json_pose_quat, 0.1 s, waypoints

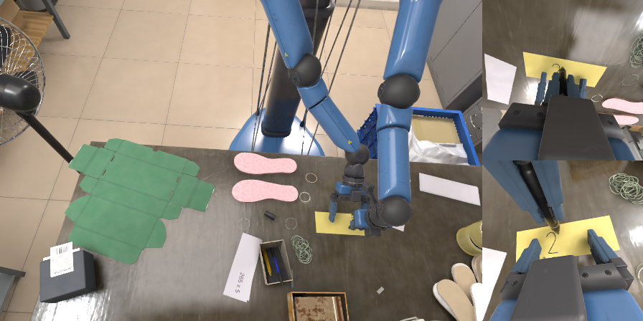R 584 132 19, 75 -3 -66, -4 -100 0, 94. L 622 140 73, -12 0 -99, -4 -100 0, 16. Base. Camera 882 -271 973, -47 4 -88, -1 100 5
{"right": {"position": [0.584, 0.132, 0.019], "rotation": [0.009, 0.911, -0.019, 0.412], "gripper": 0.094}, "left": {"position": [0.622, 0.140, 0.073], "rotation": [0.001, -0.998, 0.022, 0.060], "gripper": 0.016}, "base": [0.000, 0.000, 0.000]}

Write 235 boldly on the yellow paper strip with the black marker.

{"right": {"position": [0.583, 0.131, 0.013], "rotation": [0.005, 0.915, -0.012, 0.404]}, "left": {"position": [0.622, 0.140, 0.071], "rotation": [-0.002, -0.998, 0.017, 0.056], "gripper": 0.000}, "base": [0.000, 0.001, 0.000]}
